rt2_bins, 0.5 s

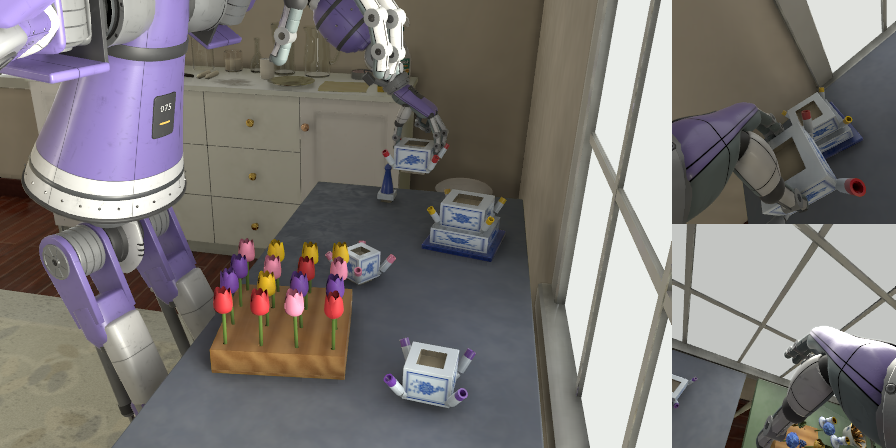R 486 -249 526, 0 0 -100, 100 0 0, 96, tips 15 -12 123, 21 106 124, 4 106 125, -13 107 122. L 280 572 195, -1 0 -100, -99 -12 1, 79, tips 16 1 124, 24 -93 125, 6 -94 125, -10 -43 56. Base. Camera 763 -784 622, -42 82 -40, 89 46 1

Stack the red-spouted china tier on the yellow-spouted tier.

0 128 128 128 128 128 128 0 128 128 128 128 128 128 128 128 128 128 128 128 211 102 130 128 128 119 85 128 128 128 128 128 128 128 128 128 128 128 128 128 128 128
